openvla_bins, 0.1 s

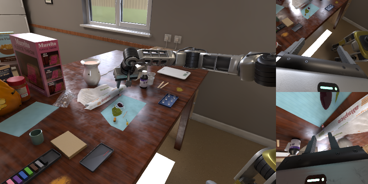R -81 -36 846, -24 54 81, -92 13 -36, 40. L 150 130 194, -10 17 98, 98 17 7, 110. Camera 447, 6 -88 -47

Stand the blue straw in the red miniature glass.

134 123 123 128 128 128 92 128 128 128 128 128 128 255
